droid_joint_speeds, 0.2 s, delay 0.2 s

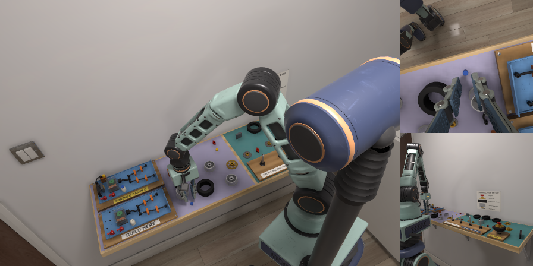R joints -19 24 9 115 -6 41 52, 414 192 60, -1 0 -100, 34 94 -1, 22. Torso joints 354. Base. Camera -143 514 1005, 57 -43 -70, -68 -72 -11

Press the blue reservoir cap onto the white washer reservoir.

[-0.04, 0.13, -0.03, 0.02, -0.03, -0.15, 0.04, 0.84, 0.000, 0.000, 0.000, 0.00]
